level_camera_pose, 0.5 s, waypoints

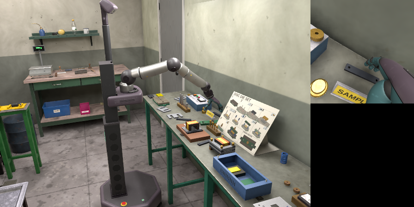R 442 727 1862, -17 98 4, 96 15 22, 96, tips 15 -22 117, 22 116 119, 4 116 119, -12 117 116, -28 112 97. Base. Camera 1625, -1 33 94, 100 4 0
R610682716483598504596515522096t500500500i500500500m500500500r500500500l500500500 B500500500

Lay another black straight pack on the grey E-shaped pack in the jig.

R615678715487599504596511525079t500519507i499473507m500474505r500475506l500469512
